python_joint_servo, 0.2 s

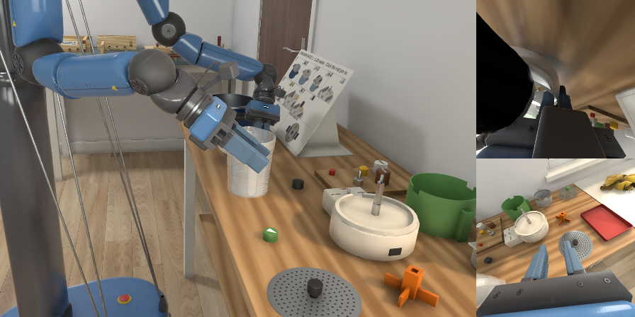R joints 34 -12 114 30 -55 142, 491 -383 214, 81 -5 -59, -6 -100 0, 32. L joints 9 18 55 39 -84 91, 511 145 50, -3 -64 -77, 94 24 -23, 11. Torso joints 839. Base. Camera 464 -1072 488, -1 93 -37, 100 3 5
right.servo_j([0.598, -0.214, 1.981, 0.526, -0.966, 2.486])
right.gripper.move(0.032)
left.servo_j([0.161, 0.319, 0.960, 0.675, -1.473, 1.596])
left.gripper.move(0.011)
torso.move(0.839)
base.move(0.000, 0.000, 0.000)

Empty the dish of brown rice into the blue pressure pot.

right.servo_j([0.598, -0.216, 1.983, 0.526, -0.966, 2.485])
left.servo_j([0.215, 0.296, 1.102, 0.663, -1.582, 1.586])
left.gripper.move(0.000)
